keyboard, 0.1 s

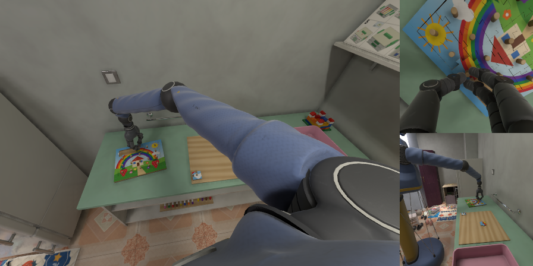R -444 854 713, 0 100 1, -42 0 -91, 0, tips 0 -11 177, 15 14 179, -15 4 176. Base. Head -31 45. Camera 900, 0 71 70, 100 0 0

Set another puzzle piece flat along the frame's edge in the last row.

> f2
